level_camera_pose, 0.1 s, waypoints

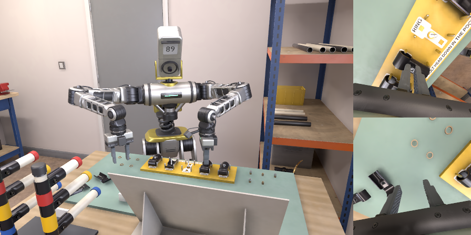R -253 495 1022, 0 100 0, 86 0 51, 48. L 117 512 1020, 0 100 0, -2 0 100, 9. Base. Camera 582, -1 29 96, 100 2 0
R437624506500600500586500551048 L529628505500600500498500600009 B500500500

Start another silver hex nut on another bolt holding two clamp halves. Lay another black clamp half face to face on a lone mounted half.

R430624502500600500576500564047 L529629505500600500549500587000
